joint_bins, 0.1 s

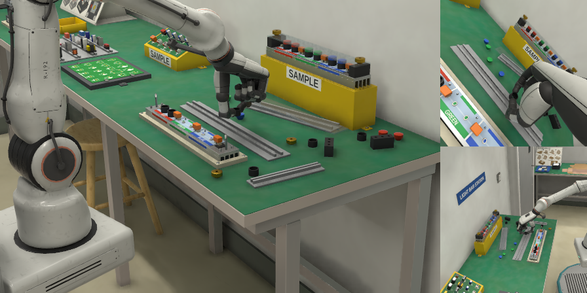R joints 7 -1 121 14 27 -36, 602 -13 53, 3 0 -100, 99 11 3, 7, tips 24 46 154, 26 85 156, 9 62 91, -14 59 82, -31 59 74. Torso joints 334. Base. Camera -604 -1176 688, 64 66 -39, 71 -71 -3

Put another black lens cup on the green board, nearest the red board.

117 118 137 106 127 160 0 128 128 128 128 128 128 128 128 128 128 128 128 128 128 128 128 128 128 128
